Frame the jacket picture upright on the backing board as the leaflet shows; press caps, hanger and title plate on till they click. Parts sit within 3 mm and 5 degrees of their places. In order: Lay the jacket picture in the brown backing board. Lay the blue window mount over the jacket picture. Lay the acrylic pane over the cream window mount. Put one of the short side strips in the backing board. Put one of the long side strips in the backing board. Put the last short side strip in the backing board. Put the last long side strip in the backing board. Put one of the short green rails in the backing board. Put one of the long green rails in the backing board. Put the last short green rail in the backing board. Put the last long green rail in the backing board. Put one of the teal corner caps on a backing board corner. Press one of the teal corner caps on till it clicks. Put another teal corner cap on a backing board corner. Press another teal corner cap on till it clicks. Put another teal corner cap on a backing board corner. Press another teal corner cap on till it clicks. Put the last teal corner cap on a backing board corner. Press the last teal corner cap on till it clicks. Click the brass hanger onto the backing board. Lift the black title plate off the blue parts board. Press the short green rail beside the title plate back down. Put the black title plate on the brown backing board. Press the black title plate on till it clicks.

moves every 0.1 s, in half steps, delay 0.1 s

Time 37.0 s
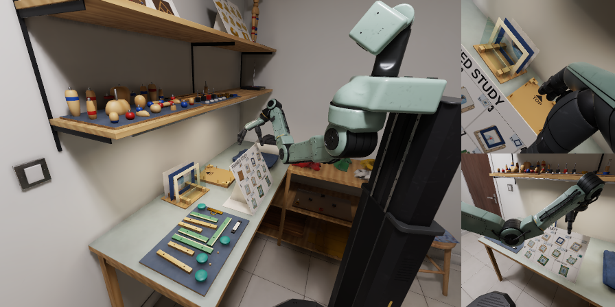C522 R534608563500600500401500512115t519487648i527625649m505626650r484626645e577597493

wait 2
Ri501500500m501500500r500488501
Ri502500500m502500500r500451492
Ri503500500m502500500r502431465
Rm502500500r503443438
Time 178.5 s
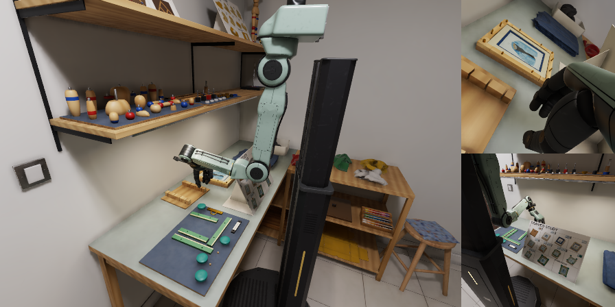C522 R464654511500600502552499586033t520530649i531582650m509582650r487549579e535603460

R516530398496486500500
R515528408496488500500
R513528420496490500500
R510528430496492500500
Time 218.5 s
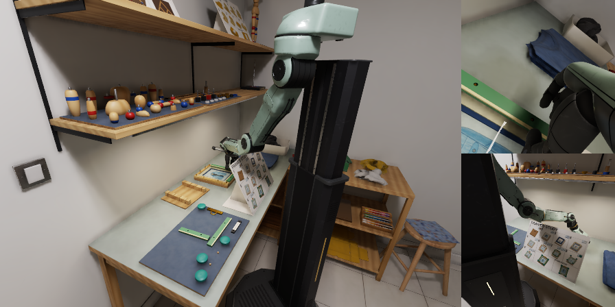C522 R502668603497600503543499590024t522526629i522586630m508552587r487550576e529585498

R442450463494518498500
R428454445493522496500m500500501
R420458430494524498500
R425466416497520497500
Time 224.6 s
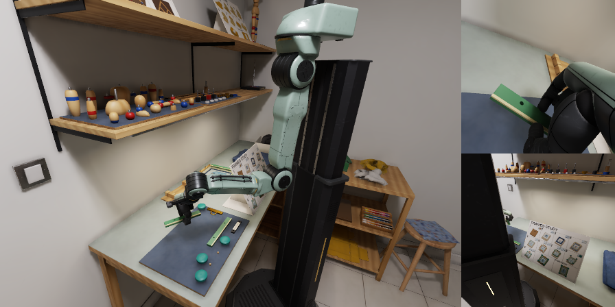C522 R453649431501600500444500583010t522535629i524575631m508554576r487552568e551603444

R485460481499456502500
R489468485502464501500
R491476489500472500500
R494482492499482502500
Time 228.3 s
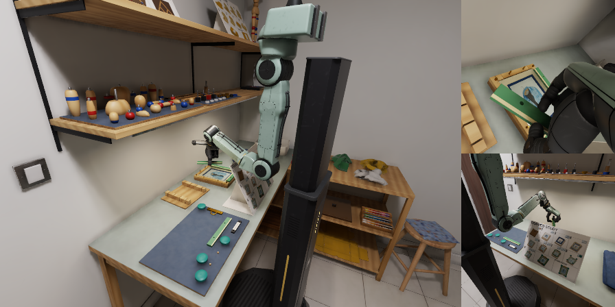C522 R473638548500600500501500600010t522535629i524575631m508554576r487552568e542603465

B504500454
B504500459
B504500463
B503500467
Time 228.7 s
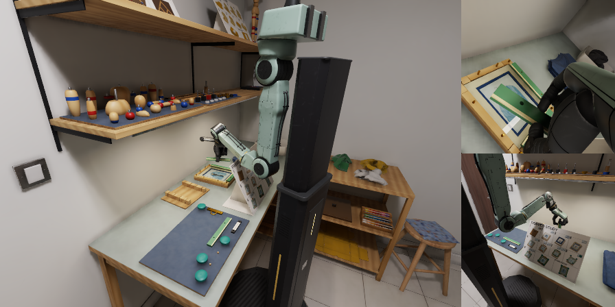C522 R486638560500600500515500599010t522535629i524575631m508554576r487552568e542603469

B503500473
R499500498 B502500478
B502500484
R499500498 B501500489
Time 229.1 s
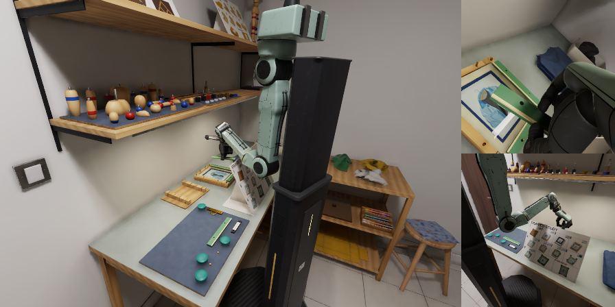C522 R493638566500600500523500597010t522535629i524575631m508554576r487552568e543603471

hold
hold
hold
B500500500 E503501
E517502
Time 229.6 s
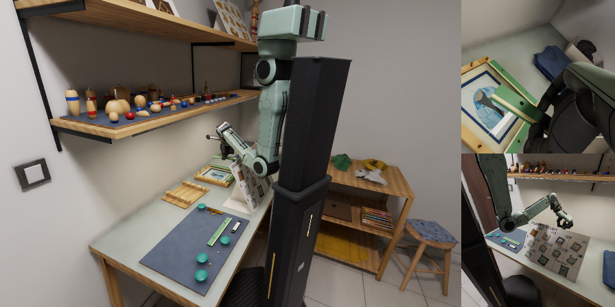C522 R495638567500600500524500597010t522535629i524575631m508554576r487552568e543603471

E541504
E570506
E599509
E624511
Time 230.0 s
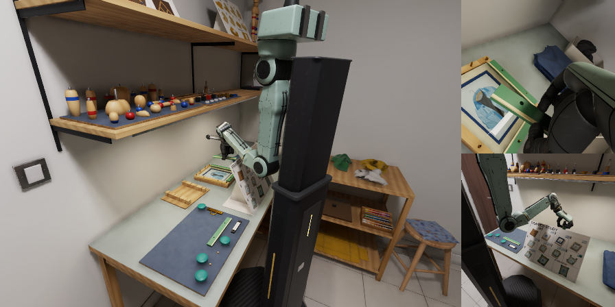C522 R495638567500600500524500597010t522535629i524575631m508554576r487552568e543603471

E644513
E657514
E663515
E661515
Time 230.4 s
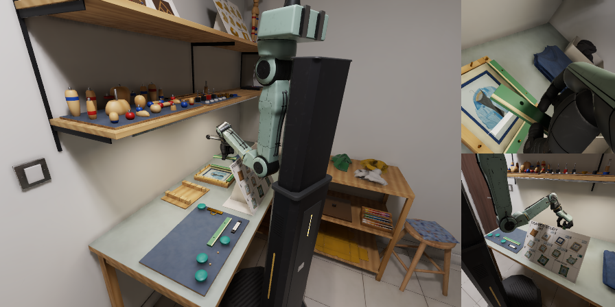C522 R495638567500600500524500597010t522535629i524575631m508554576r487552568e543603471

E652514
E635512
E612510
E584508
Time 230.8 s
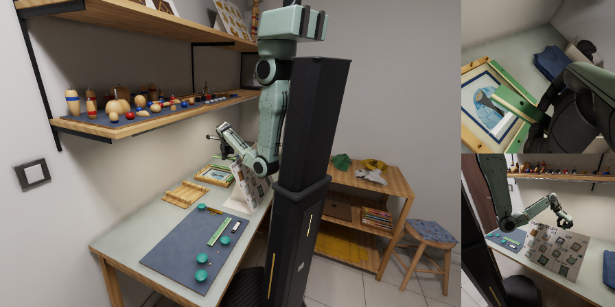C522 R495638567500600500524500597010t522535629i524575631m508554576r487552568e543603471

E553505
hold
hold
hold
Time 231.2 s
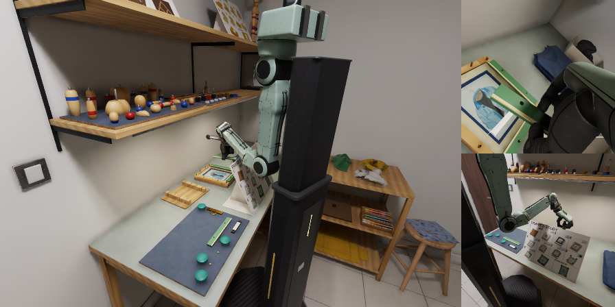C522 R495638567500600500524500597010t522535629i524575631m508554576r487552568e543603471

hold
hold
hold
R492496508500492500500
R484492518500482500500
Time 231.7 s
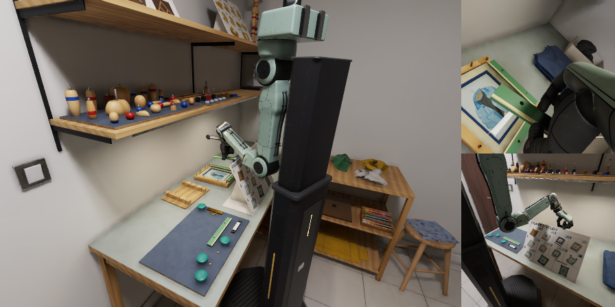C522 R494638567500600500523500597010t522535629i524575631m508554576r487552568e543603471

R473486529500472500500
R466484537498462501500
R457482547498452501500
R450484555498444501500
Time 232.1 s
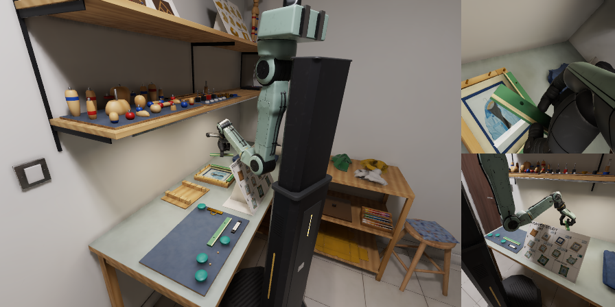C522 R488635574500600499499501600010t522535629i524575631m508554576r487552568e540603476

R443490560496436502500
R438498564495432502500t500505498i502491495
R438512562496436502500
R440528557496440502500
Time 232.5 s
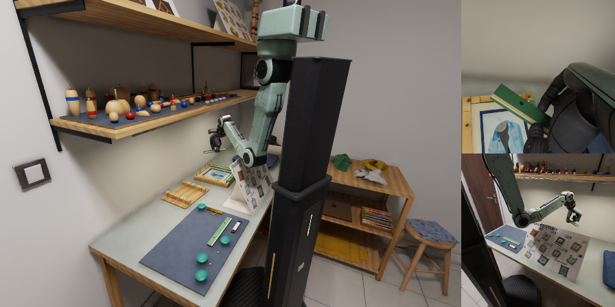C522 R475633587502600496452505587010t522535629i524575631m508554576r487552568e532601491

R444542551496444502500
R448558540499452503500
R452572530502458504500
R460578519504466505500
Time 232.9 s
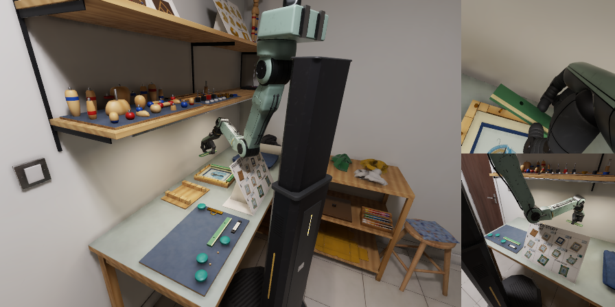C522 R462645597504600494421507561010t522535629i524575630m508554576r487552568e525595508

R466576513507474506500
R475572507507480506500
R482562504504486505500
R487554501504490505500
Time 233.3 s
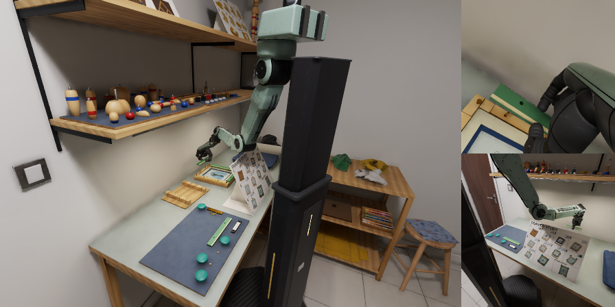C522 R455661600502600498411503545010t522535629i524575630m508554576r487552568e521591515

R492544501503494503500
R497536499
R497524499501500502500
R499512498
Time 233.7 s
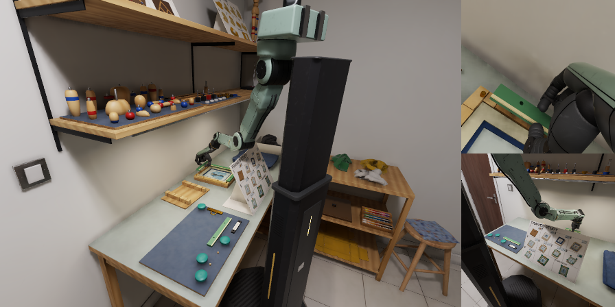C522 R454669601501600499409501541010t522535629i524575630m508554576r487552568e519589519

hold
hold
R500502500
R501506502
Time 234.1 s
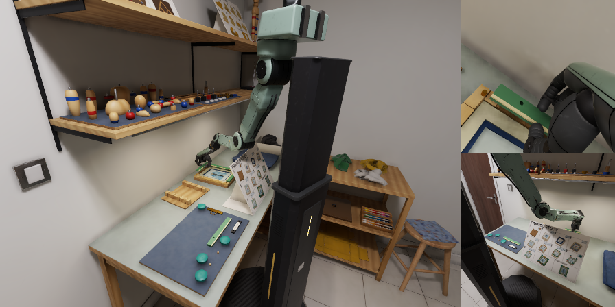C522 R454670601500600500409500541010t522535629i524575630m508554576r487552568e519589519

R499508503498500501500
R499508503
R499504503498500501500
R500504500
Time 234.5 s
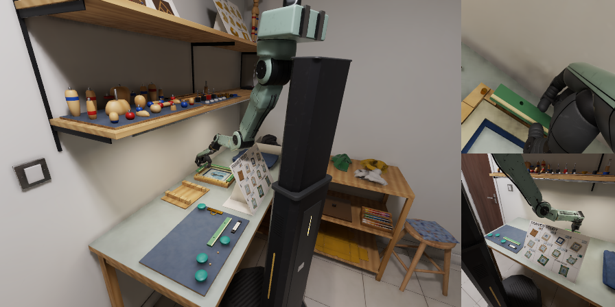C522 R454672601500600499409500541010t522535629i524575630m508554576r487552568e519588520

R500506500
R500508500
R500508500
R500508500
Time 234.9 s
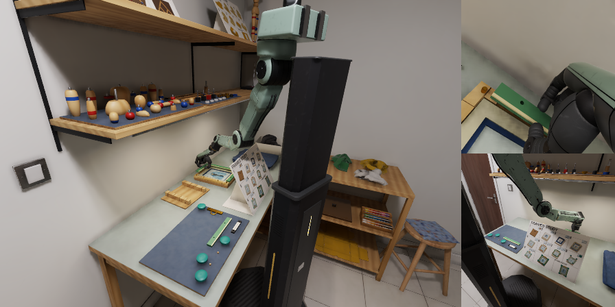C522 R454673602499600498409500541010t522535629i524575630m508554576r487552568e519587521

R500510500
R500508500
R500508500
hold
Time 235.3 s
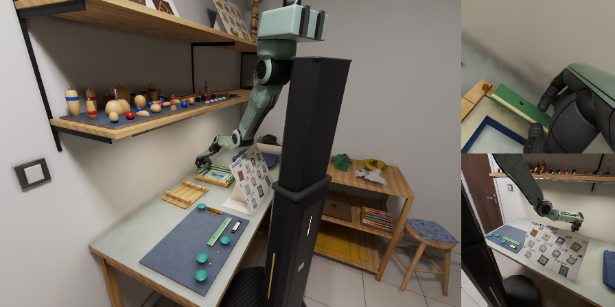C522 R453675602499600498409500541010t522535629i524575630m508554576r487552568e518587522

hold
R500502500i501492496
R501506497t500502499i500496498
R500504500t500499500i501500500
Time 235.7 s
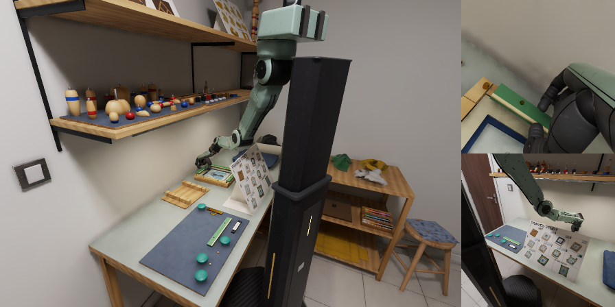C522 R454676601499600498409500541010t522535629i524575630m508554576r487552568e518586523

Ri500501500
Rt500499500
R500498500t500499500i500501500
R500494500t500498500i500502500
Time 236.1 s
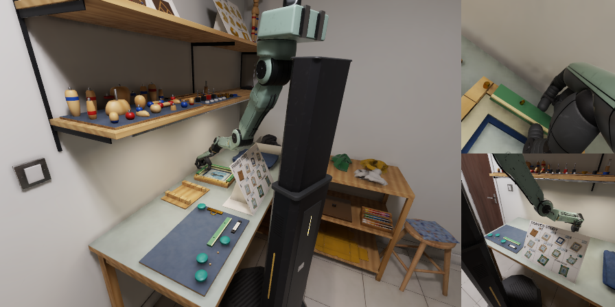C522 R454677602499600498409500541013t522534629i524577631m508554576r487552568e518586523

R500490500t500494500i499507500m500499502r500499502
R501482497t500492501i499508499m500499506r500498506
R501470497t500496500m500498509r500497508
R499456492500498500500i499502500m500499509r500498508
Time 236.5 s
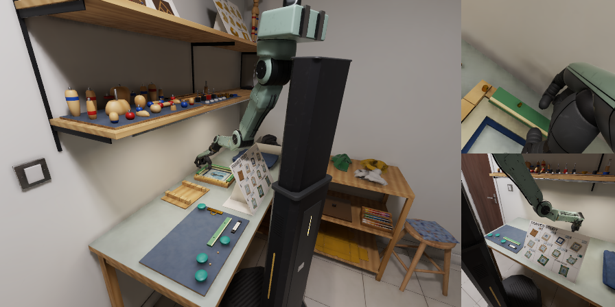C522 R454673601499600498409500541023t522526630i523584630m508553580r487550572e518587521

R498444486497496499500m500500506r500499505
R498432470496492495500m500501504r500500503
R499422457493490494500
R498418440493490494500r500500501
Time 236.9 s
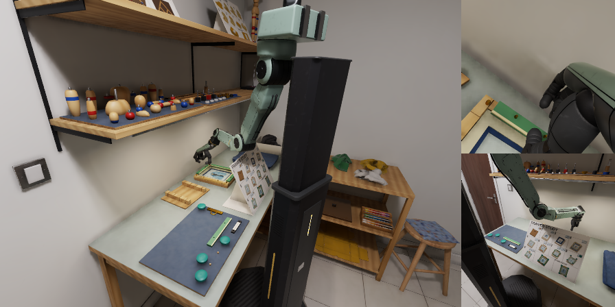C522 R453660596501600497407502537023t522527629i522585630m508553589r487548579e520591516

R495418428493488494500
R494424415493490494500
R494430407
R493442394497500497500
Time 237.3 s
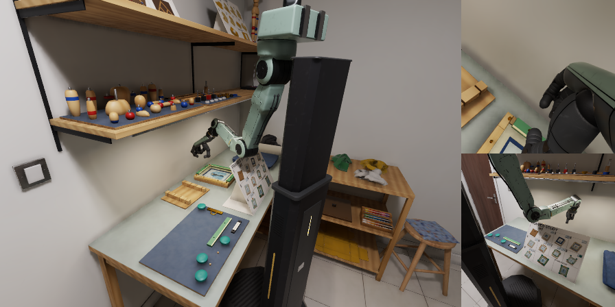C522 R453642580505600495405507531023t522527629i522585630m508553589r487548579e523595506

R492454386497504499500
R492466381500508500500
R491474380502512499500
R490482378503514501500
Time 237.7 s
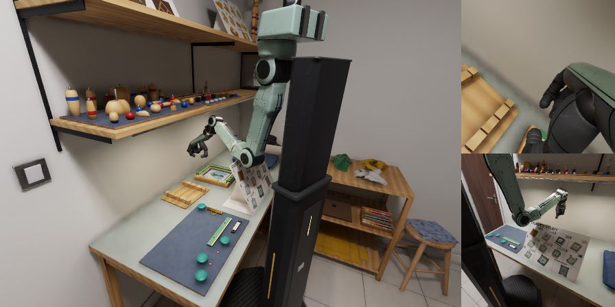C522 R452632555505600496407506536023t522527629i522585630m508553589r487548579e528601490

R491490380503514501500
R492496386503514501500
R493500394503514501500
R496504401502512499500
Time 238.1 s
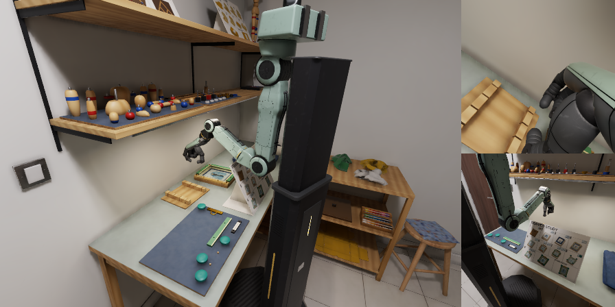C522 R450630529504600499412504546023t522527629i522585630m508553589r487548579e540603474

R496506406500512500500
R496508410500512500500
R501512412502510499500
R504516415501508497500
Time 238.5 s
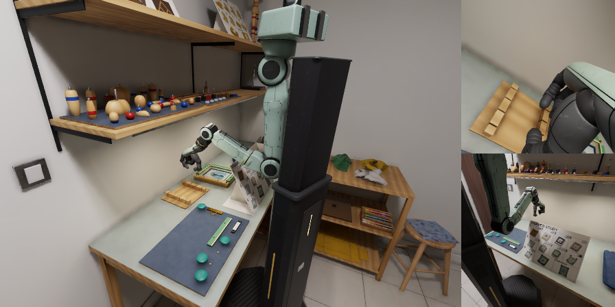C522 R449632508504600501417503555023t522527629i522585630m508553589r487548579e550603469

R507518416499508498500
R512522416500508500500
R520528415500506500500
R527534416
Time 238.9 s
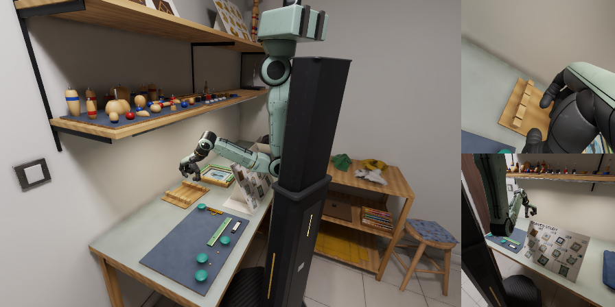C522 R452636489505600502420503560023t522527629i522585630m508553589r487548579e558602471

R537540419
R544544422
R553546431498494501500
R560550437498490501500
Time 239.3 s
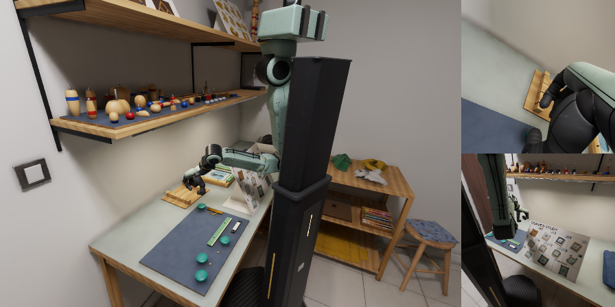C522 R461645472505600503420502561023t522527629i522585630m508553589r487548579e565600478

R565552443496490502500
R566552452495488502500
R564552457496486502500
R561550460496488502500
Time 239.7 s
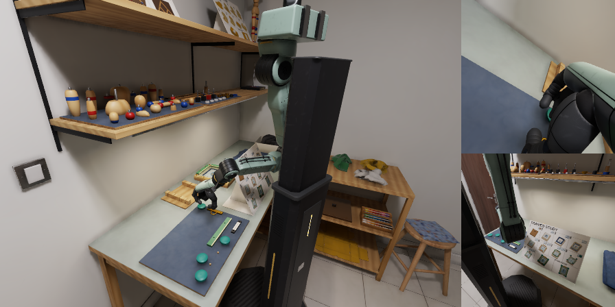C522 R475656460502600502416500554023t522527629i522585630m508553589r487548579e573596491

R559550465496488500500
R553550472496488500500
R546548476496490500500
R536544482497492499500
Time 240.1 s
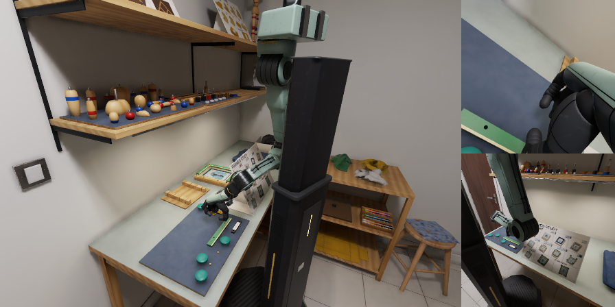C522 R487667453500600501411499546023t522527629i522585630m508553589r487548579e572593505

R525538487497494499500
R516532491
R509524496
R504512498
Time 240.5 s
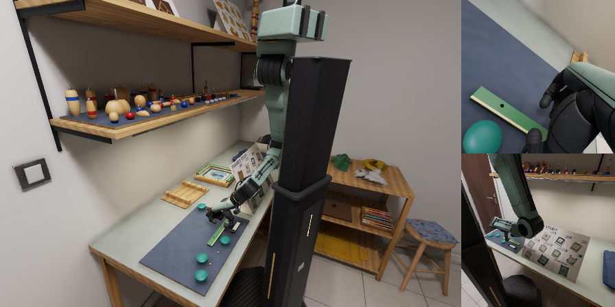C522 R492675451500600500410500543023t522527629i522585630m508553589r487548579e567592510

hold
hold
R500518500t500502500i500498500
R500534500t500505500i501495500
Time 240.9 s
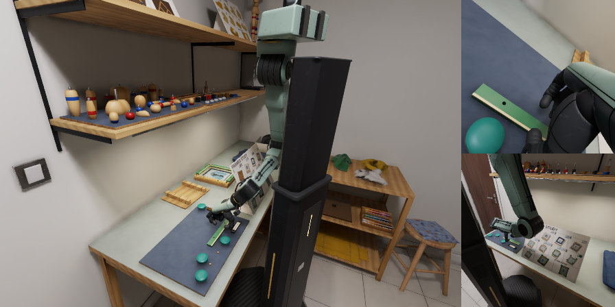C522 R492676450500600500410500543023t522527629i522585630m508553589r487548579e567592510

R499534498i501495500
R500526500t500504500i501495500
R500516500i500495500
Rt500502500i500495500
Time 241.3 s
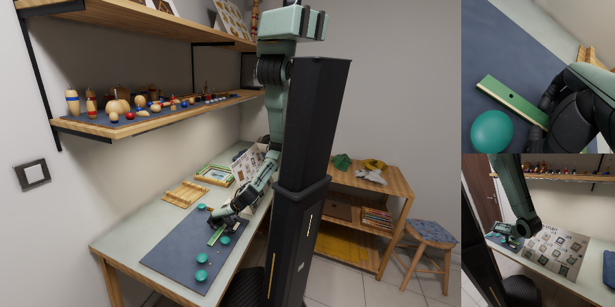C522 R492683450500600500410500543015t522532629i523579631m508553589r487548579e565594508

R500502500t500502499i501495500
Rt500502500i500499500
Rt500501499i500498499
Rt500504498i500496498m500499496r500500497
Rt501506497i501494497r500500496
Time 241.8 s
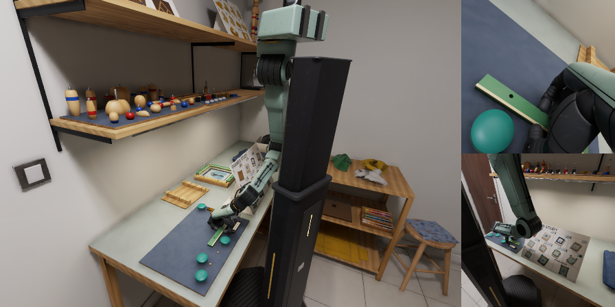C522 R492683450500600500410500543012t522534629i524575630m508553589r487548579e565594508

Rm500500496
R500498500t500506498i501492498m500500496r500500497
R498486501m500500496r500500497
R496472502m500500496r500500497
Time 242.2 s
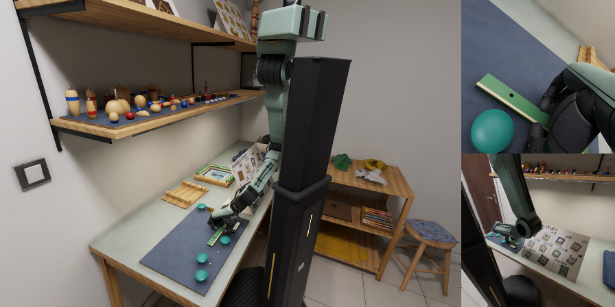C522 R492683450500600500410500543010t523535628i524575630m508552583r487548574e565594508

R488460503502500499500m500500496r500501497
R478452505501498497500m500500496r500501497
R464452507501498497500
R450456511503498497500m500501498r500501497
